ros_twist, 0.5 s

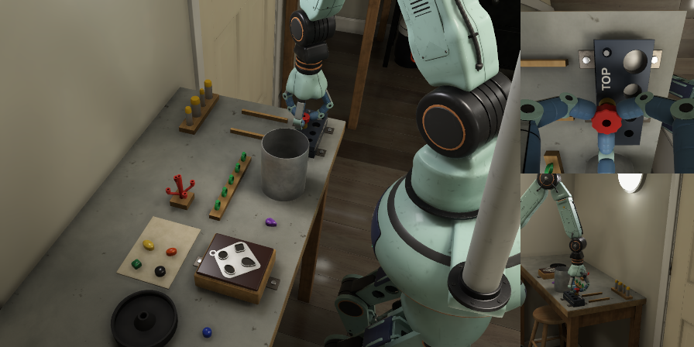R 288 -212 52, 0 -1 -100, -87 50 -1, 25, tips 0 -21 132, 18 8 132, -18 9 132. Base. Camera 91 719 783, 22 -68 -69, -95 -32 1

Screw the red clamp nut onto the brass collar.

twist: {linear: {x: 0.001, y: -0.001, z: 0.000}, angular: {x: 0.00, y: 0.01, z: 0.33}}
gripper: {position: 0.032}
thumb: {thumb_x: 0.000, thumb_y: -0.012, thumb_z: 0.003}
index: {index_x: 0.014, index_y: 0.007, index_z: 0.004}
middle: {middle_x: -0.011, middle_y: 0.010, middle_z: 0.005}
cmd_vel: {linear: {x: 0.000, y: 0.000}, angular: {z: 0.000}}
